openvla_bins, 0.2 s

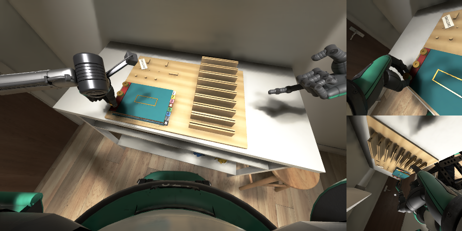R 315 -126 309, -90 -43 -6, -31 52 80, 56, tips 17 21 106, 26 143 97, 6 40 64, -10 38 59, -21 38 54. L -224 -53 453, 0 49 87, 73 59 -34, 16, tips 14 -31 124, 24 -62 125, 6 -61 125, -11 -43 56, -22 -42 51. Base. Head 1 52. Camera 446, 0 -49 -87

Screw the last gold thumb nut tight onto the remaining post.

128 128 128 128 128 128 147 128 128 128 128 128 128 128 128 128 128 128 128 128 128 128 128 130 131 128 128 128 2 128 128 128 128 128 128 128 128 128 128 128 128 128 128 128 128 128 128 128 128
